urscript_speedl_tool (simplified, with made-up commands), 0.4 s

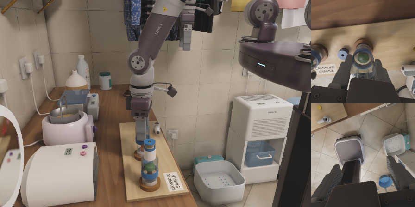R 119 116 965, 0 100 0, -3 0 100, 94. L -37 339 634, 1 100 1, 11 -1 99, 44. Camera 1236, 0 36 93, 100 -1 0

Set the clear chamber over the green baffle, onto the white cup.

right: speedl(in_tool([0.000, 0.000, 0.000, 0.00, 0.00, 0.00]), a=5)
right: rq_move(0)
left: speedl(in_tool([0.000, -0.001, 0.024, 0.00, 0.00, 0.00]), a=5)
left: rq_move(157)
